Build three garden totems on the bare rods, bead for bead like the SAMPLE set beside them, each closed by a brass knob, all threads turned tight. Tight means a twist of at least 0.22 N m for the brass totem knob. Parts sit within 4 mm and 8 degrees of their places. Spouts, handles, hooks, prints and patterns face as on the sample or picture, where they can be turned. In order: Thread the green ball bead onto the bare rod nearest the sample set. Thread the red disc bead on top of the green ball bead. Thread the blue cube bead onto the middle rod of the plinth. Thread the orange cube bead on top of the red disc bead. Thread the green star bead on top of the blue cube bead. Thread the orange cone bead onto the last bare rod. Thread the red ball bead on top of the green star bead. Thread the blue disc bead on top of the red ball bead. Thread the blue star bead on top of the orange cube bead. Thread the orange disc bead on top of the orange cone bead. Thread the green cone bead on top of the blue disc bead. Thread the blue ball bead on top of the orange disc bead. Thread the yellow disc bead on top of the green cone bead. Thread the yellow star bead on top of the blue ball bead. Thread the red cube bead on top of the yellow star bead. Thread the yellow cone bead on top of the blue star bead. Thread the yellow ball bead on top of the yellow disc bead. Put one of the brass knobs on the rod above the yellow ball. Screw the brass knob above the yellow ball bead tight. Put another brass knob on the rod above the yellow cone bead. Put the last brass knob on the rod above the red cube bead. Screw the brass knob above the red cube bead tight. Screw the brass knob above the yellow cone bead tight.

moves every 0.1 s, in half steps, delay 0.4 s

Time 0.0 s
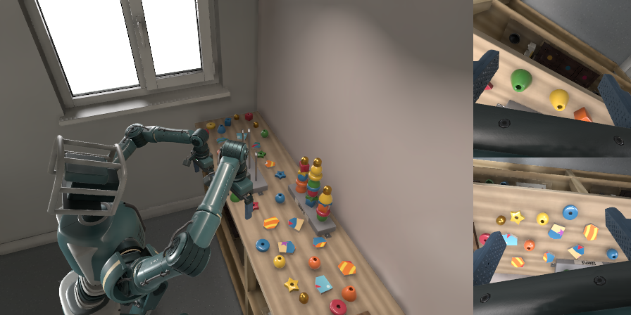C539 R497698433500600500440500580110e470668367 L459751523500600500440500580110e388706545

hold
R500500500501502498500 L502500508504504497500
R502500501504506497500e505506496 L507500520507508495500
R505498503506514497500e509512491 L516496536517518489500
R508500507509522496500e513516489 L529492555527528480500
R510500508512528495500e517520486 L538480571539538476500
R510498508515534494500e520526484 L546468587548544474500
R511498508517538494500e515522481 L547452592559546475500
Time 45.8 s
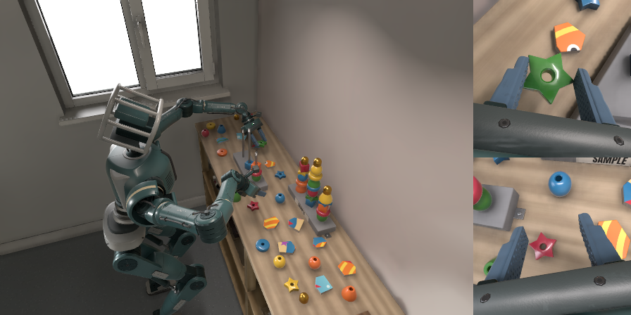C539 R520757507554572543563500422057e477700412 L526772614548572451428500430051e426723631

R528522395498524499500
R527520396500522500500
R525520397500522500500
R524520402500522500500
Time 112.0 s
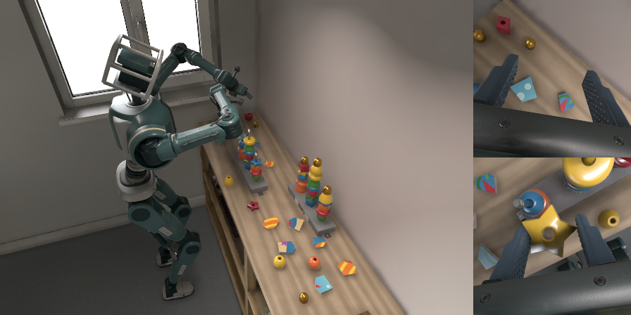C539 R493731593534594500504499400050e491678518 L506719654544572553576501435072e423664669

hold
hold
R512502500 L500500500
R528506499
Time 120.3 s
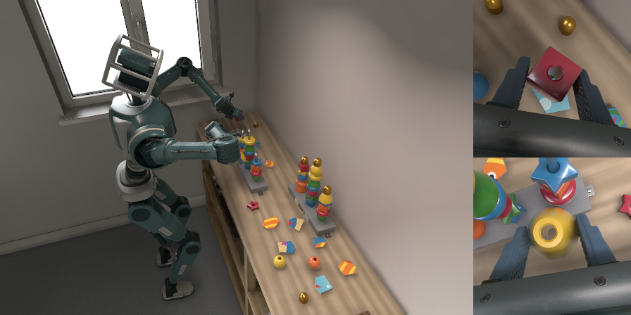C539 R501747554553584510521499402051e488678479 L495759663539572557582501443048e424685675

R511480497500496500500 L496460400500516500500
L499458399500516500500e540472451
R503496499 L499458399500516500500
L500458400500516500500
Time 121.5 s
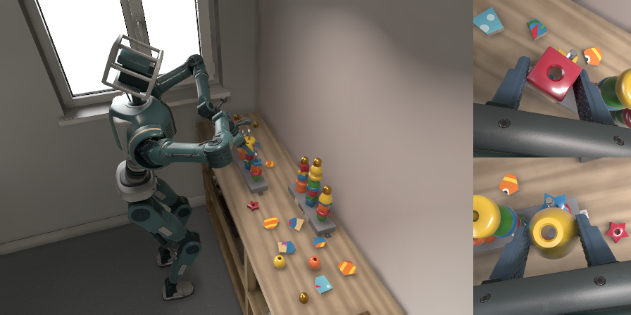C539 R509732552552584516531499405051e482672469 L491735601557572540557501418048e444672648

hold
R510500503 L511500508
R523500508 L525500516
R540504515 L543502530
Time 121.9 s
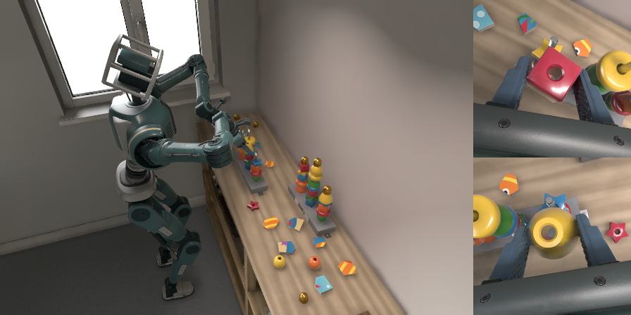C539 R509732552552584517531499405051e482672469 L491732595558572538554501416048e446670645

R548506517 L555502537
R539510512 L550506534
R521514507 L535512524
R508516502e503502506 L517516511
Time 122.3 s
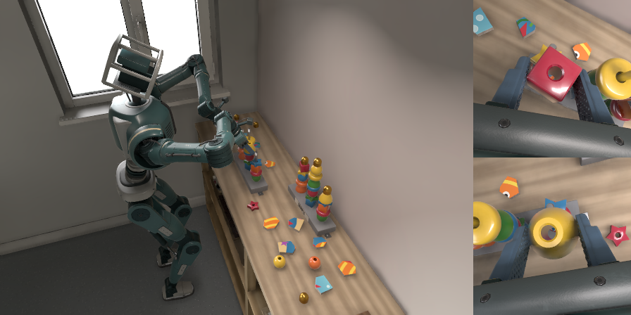C539 R511732552552584516531499405051e483673470 L494732597558572538554501416048e445671646

R502516501e503500504 L505518503
R498518499 L500518500
R498520499 L498520499
R498524499 L498524499500498500500
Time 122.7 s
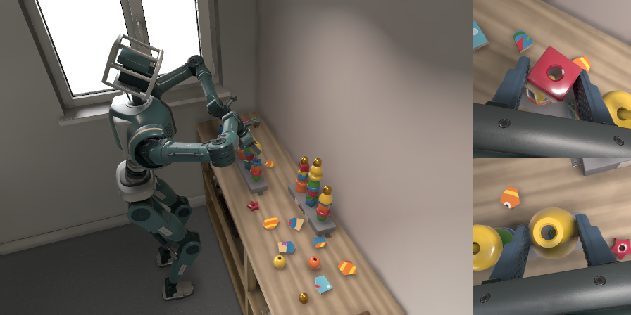C539 R519735555552584516531499405051e485674472 L503734604558572538555501416048e444673649

R500530500 L500528500
R500536500 L500534500e507510492
R500540500 L500540500e506518497
R500538500 L500538500e506520497
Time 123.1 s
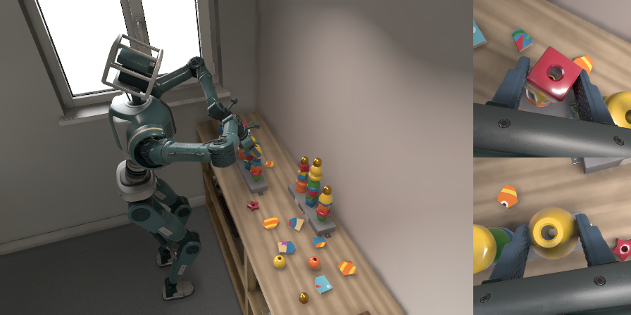C539 R519739555552584517531499405051e485675473 L504739604558572539555501416048e445675649

R500530500 L500530500e505518498
R500518500 L500520500e504510497
R500512500500500500515 L500514500500500500520
R500506500 L500508500
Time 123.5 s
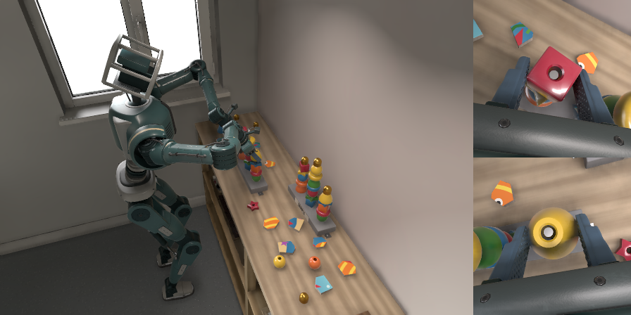C539 R519747555552584516531499405051e487679474 L504746604558572539555501417048e447678648

hold
hold
hold
hold
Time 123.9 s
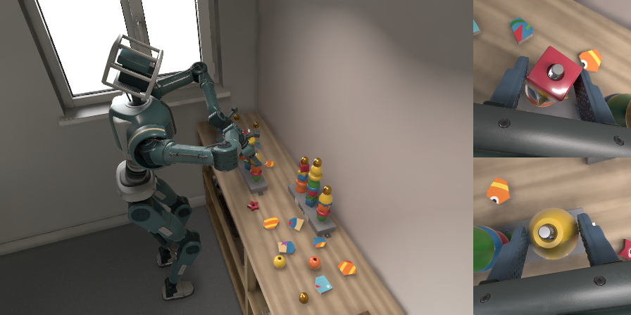C539 R519751555552584516531499405055e487681475 L504750604558572539555501417051e448681647

R489490496 L491490495
R477480492 L482480488
R460462482e486476483 L467464477
R451454473500500500496 L455452473
R462466449501498498500 L454448493500502500500
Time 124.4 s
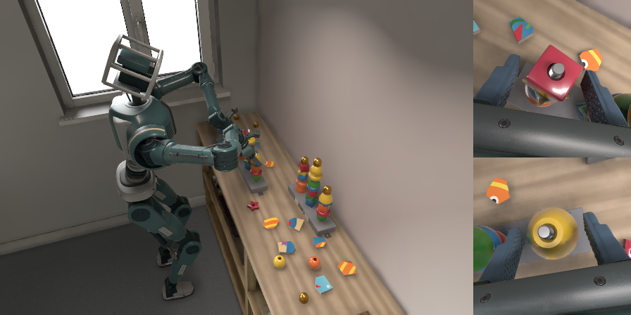C539 R519751555552584516531499405066e487682475 L504751604558572539555501417068e448681647

R483490422 L460452523500504500480
R506512403500496496500 L473464561499504502500
R520526397500496496500e425540395 L487476586499506502500e434480578
R526534395500494496500e415544401 L504498600500506500500
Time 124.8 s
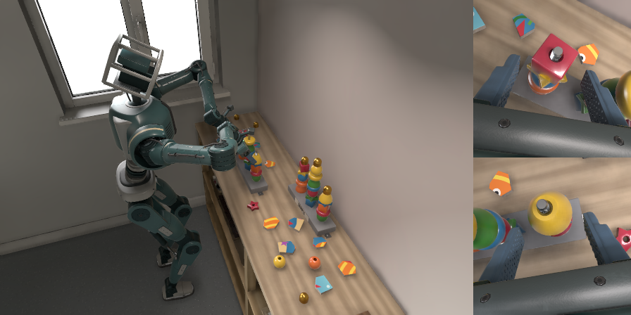C539 R512744552552584517531499405063e485678471 L498744600558572539555501417068e447677646

R528534395503496495500e404548409 L515518602500508500500
R531536394503496495500e402554421 L524536598502508501500
R531534394501496494500e400552436 L530544594502508501500
R529534393500496496500 L533550589500506500500
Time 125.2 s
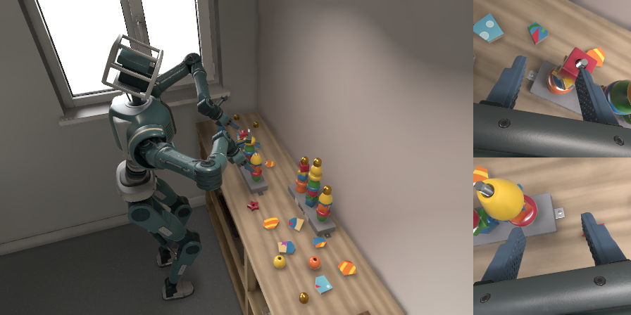C539 R511745533554582519534499406062e472683451 L492736611559572536552500415050e438672659

R529534393500496496500 L533552589500506500500
R529534393503494495500 L534552587501508498500
R531534394503494495500 L535552586501508498500e472528521
R531534394501496494500 L535552586500508500500e481524514
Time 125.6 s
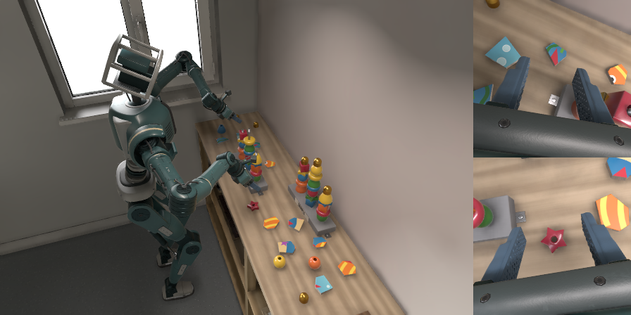C539 R517752511556580522537500407062e452694434 L496742631561572533547501412048e425676672

R530534396501496494500 L537550586500508500500e484524512
R528536395500494496500 L534552587500508500500e491528509
R529534393500494496500 L532552586500506500500e498524504
R529534393503494495500 L535552586500506500500e498534504
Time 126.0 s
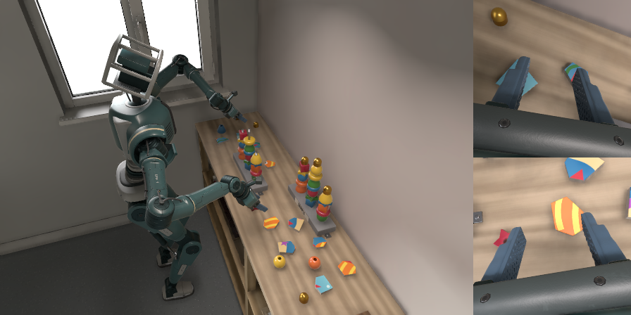C539 R522760489557578526541501409062e435700428 L504753649562572530543501410048e418684679

R528536395503494495500e511496501 L536552584500508500500e504542500
R529534402e525490505 L531550581498506499500e512534495
R526532411500496496500e535490508 L528542573499506497500e520524493
R520522431e530492507 L521530553501504498500e513524493
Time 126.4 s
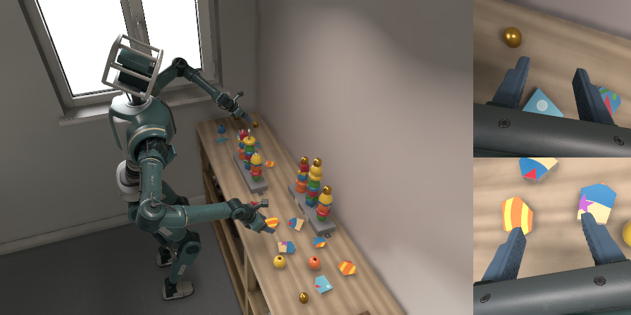C539 R528767467559575529544500410062e429701427 L511764667563573527538502407048e416689680

R513512455502498496500e522494505 L515518531e507524495
R506504481501498498500 L507508516500502500500e501514498
hold
hold
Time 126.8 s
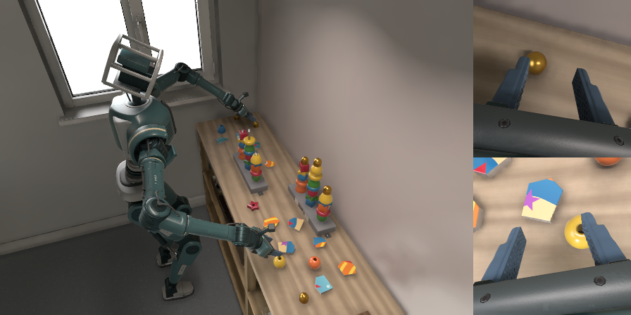C539 R533774447560573532547501412062e433700428 L518775684565573523533501406048e418696679

hold
hold
hold
R507508504
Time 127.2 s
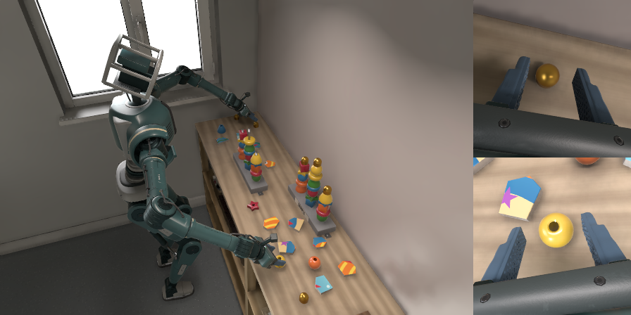C539 R535776440561572534548500412062e436699428 L519778689565573522531501405048e419699679

R514518508
R518534510
R514548508
R508548502
R503540499
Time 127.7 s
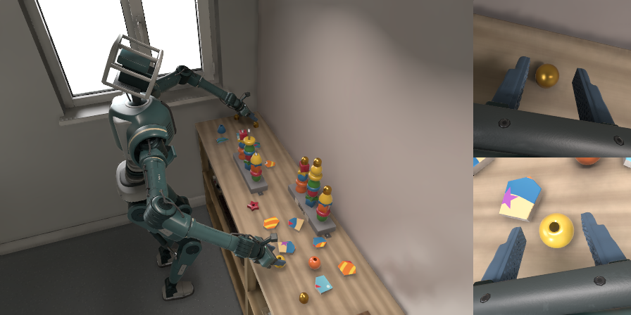C539 R535776440561572533548500412062e437699429 L520777689565572523531501405048e419699679

R499528497e519508511
R500520500500500500460
R500512500500500500460
R501506503500500500460 L500500500
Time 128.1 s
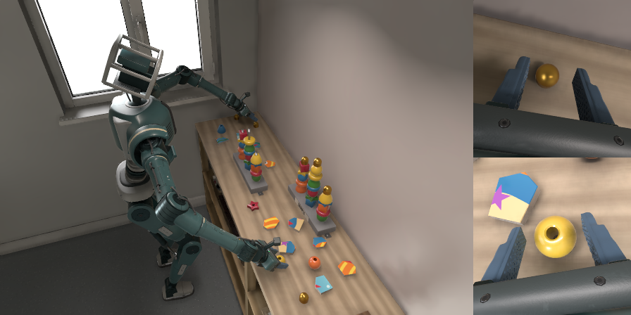C539 R538784442561572534548500412062e447698432 L520777689565572523531501405048e419699679

R500502500500500500460
R500502500500500500490
R500502500500500500490
R500500500500500500490
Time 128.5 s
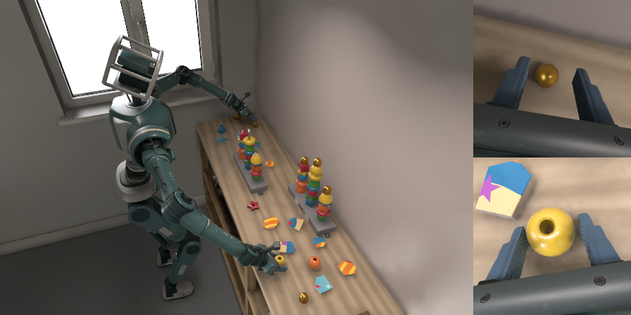C539 R538789442561572534548500412051e450699433 L520777689565572523531501405048e419699679

R500488500
R499470502
R494448515e454492479
R491430529e443492475
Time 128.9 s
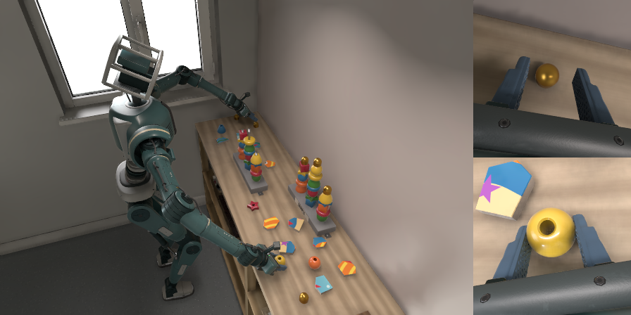C539 R539789442561572534548500412045e450699433 L519777689565572523531501405048e419699679

R484426553
R476434576500502500500
R470442593
R468446599
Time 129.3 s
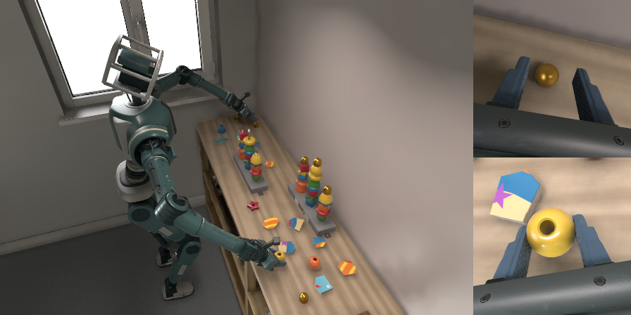C539 R538782444561572534548500412045e445699431 L520777689565572523531501405048e419699679

R470448600
R469450602
R469452602500502500500
R469452602
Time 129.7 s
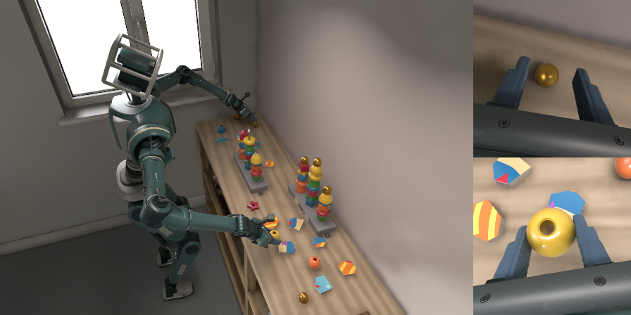C539 R533769460561572533547500412045e434697428 L520778689565572523531501405048e420699678

R469452602
R469452602
R470452600502502501500
R468452599
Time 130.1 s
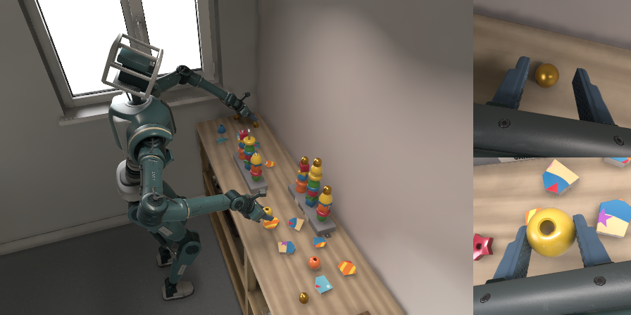C539 R527758481562572532546499411045e431695427 L520777689565572523531501405048e420698678

R468452599
R469452602501502498500e575508530
R469452602
R467452601
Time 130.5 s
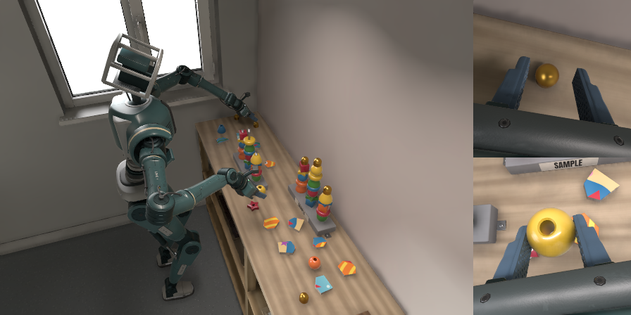C539 R520748502562572531545500411045e437695428 L520777689565572523531501405048e419698678

R468452599
R468454599
R470452600500502500500
R469452602e598510609
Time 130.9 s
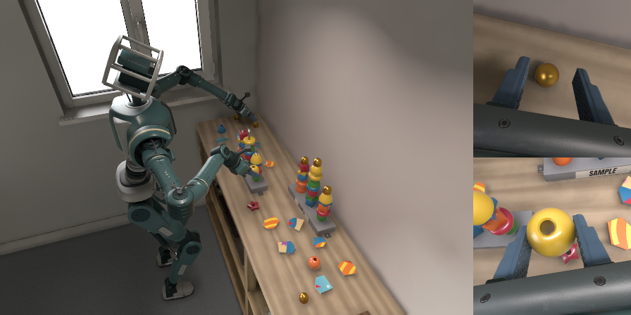C539 R514738523563572530544499410045e452696434 L520778689565573523531501405048e419699679

R469452602
R467454601e570482621
R469452597500500500500e555456617
R470456591e539462615
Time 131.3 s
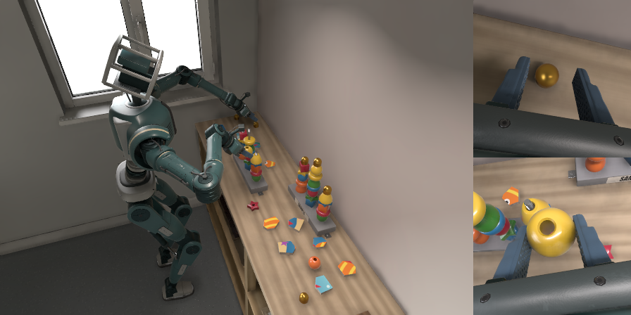C539 R508728544563572530543499410045e473693450 L520777688565572523531501405048e419699679

R478466570e523472586
R486478547
R495490522
R498496508
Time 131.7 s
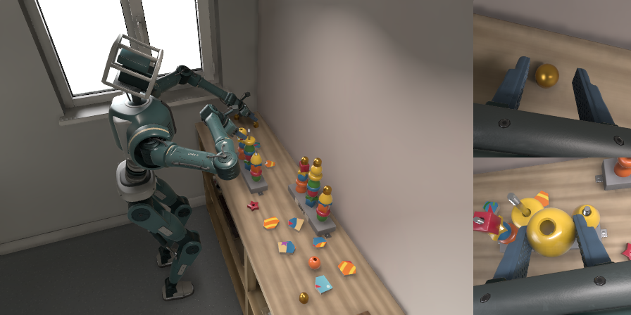C539 R502719565563572529543499410045e488690474 L519777689565572523531501405048e419699679

R500498500500502500500
hold
hold
R513500505 L508506502
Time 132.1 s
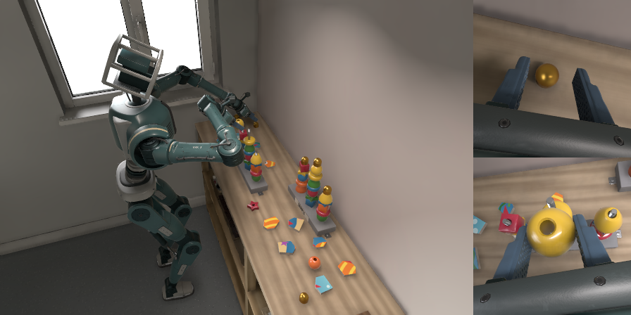C539 R500715573563572529543499410045e492686488 L520778689565572523531501405048e419699679

R527502513 L516516504
R545504522 L516536504
R554504527 L511550504
R547508523 L507550504
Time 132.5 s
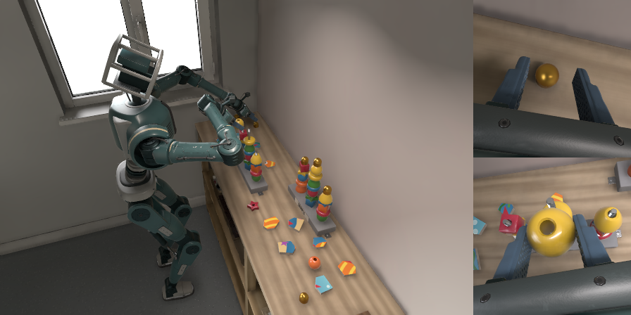C539 R500714573563572529542499409045e492686488 L520778689565572523531501405048e419699679

R528514515 L504540502
R512518507 L500526500
R502518501 L500518500500500500460
R500518500 L500510500500500500460
